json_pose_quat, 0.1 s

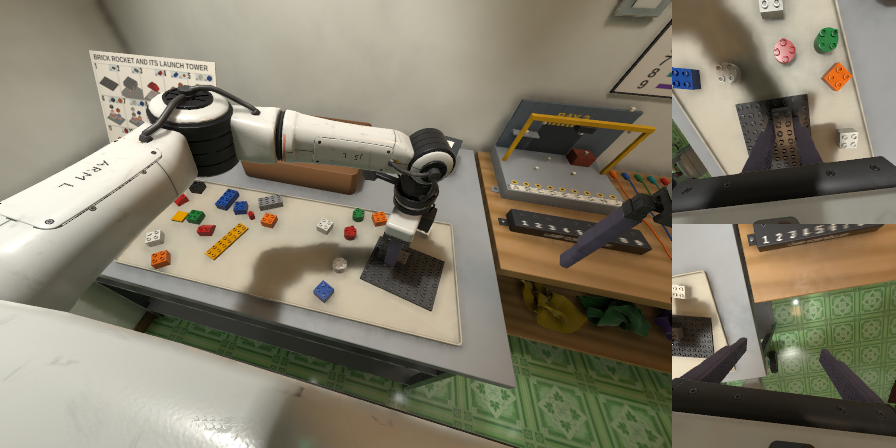R 400 -359 168, 0 0 -100, -29 -96 0, 128. L 449 -38 34, 0 -1 -100, 97 -22 0, 30. Base. Head 14 52. Camera 143 19 496, 60 15 -78, 25 -97 0
{"right": {"position": [0.400, -0.359, 0.168], "rotation": [0.001, 0.989, -0.149, 0.001], "gripper": 0.128}, "left": {"position": [0.449, -0.038, 0.034], "rotation": [0.002, 0.782, 0.623, -0.002], "gripper": 0.030}, "base": [0.000, 0.000, 0.000], "head": [0.250, 0.900]}

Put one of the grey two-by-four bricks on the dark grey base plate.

{"right": {"position": [0.400, -0.359, 0.167]}, "left": {"position": [0.449, -0.037, 0.029], "gripper": 0.000}}
